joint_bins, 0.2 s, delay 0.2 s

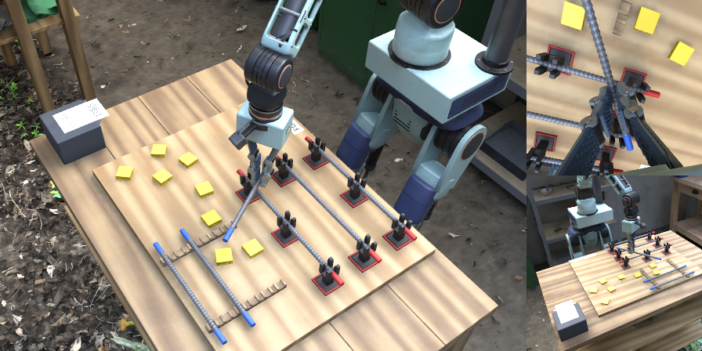R joints 6 35 19 100 -19 47 -10, 540 64 968, 3 -4 -100, 53 -84 5, 9. Torso joints 406. Base. Camera 1027 765 1893, -39 -55 -73, -82 57 0

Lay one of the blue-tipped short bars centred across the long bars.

129 116 123 146 137 122 148 0 128 128 128 128
